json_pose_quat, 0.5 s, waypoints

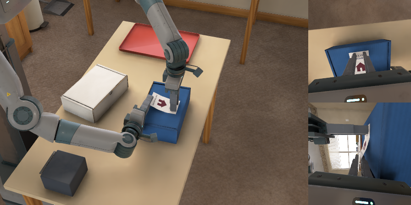R 627 -32 102, 1 100 -9, -14 -9 -99, 10. L 725 -16 88, 0 0 -100, 3 -100 0, 26. Base. Camera 967 -1016 1106, -22 68 -70, 95 30 -1
{"right": {"position": [0.627, -0.032, 0.102], "rotation": [0.673, -0.736, 0.056, 0.042], "gripper": 0.010}, "left": {"position": [0.725, -0.016, 0.088], "rotation": [0.001, -1.000, -0.016, 0.000], "gripper": 0.026}, "base": [0.000, 0.000, 0.000]}

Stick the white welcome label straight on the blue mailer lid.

{"right": {"position": [0.584, -0.038, 0.088], "rotation": [0.641, -0.767, 0.028, 0.006], "gripper": 0.000}, "left": {"position": [0.725, -0.017, 0.083], "rotation": [0.002, -1.000, -0.016, 0.000]}}
